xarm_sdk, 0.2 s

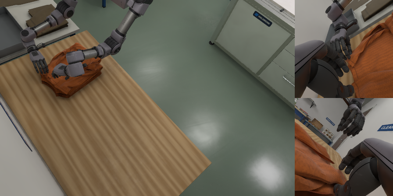R 580 -74 94, 22 60 -77, 16 75 64, 30, tips 15 24 124, 22 69 126, 5 69 125, -13 69 122, -33 70 110. L 560 101 188, 5 -14 -99, -9 98 -15, 26, tips 15 -26 124, 22 -68 125, 5 -67 125, -13 -68 122, -32 -68 109. Base. Camera 1012 896 1362, -50 -24 -84, -63 76 16
right.set_servo_cartesian([579.5, -73.6, 94.3, 140.3, 4.2, 164.7])
right.set_gripper_position(270)
right.move_thumb(14.7, 23.6, 123.9)
right.move_index(22.4, 68.9, 125.6)
right.move_middle(5.0, 69.2, 125.5)
right.move_ring(-12.8, 69.3, 121.6)
right.move_little(-32.9, 70.0, 109.6)
left.set_servo_cartesian([560.5, 100.7, 188.5, -171.5, 2.0, -174.3])
left.set_gripper_position(234)
left.move_thumb(15.0, -26.1, 124.3)
left.move_index(22.3, -67.5, 125.1)
left.move_middle(5.0, -67.4, 125.3)
left.move_ring(-12.6, -68.0, 122.1)
left.move_little(-32.5, -67.9, 109.0)
base.move(0.0, 0.0, 0.0)

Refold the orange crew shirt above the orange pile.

right.set_servo_cartesian([579.3, -74.4, 93.8, 140.3, 4.2, 164.7])
right.set_gripper_position(263)
right.move_thumb(14.3, 23.7, 123.8)
right.move_index(22.3, 67.4, 125.6)
right.move_middle(5.0, 68.2, 125.5)
right.move_ring(-12.9, 68.4, 121.7)
right.move_little(-33.1, 68.9, 109.6)
left.set_servo_cartesian([560.4, 100.6, 188.5, -171.5, 2.0, -174.3])
left.move_thumb(15.0, -26.3, 124.1)
left.move_index(22.2, -67.4, 125.1)
left.move_ring(-13.0, -67.3, 121.9)
left.move_little(-32.6, -68.0, 109.0)
base.move(-0.1, 0.0, 0.0)
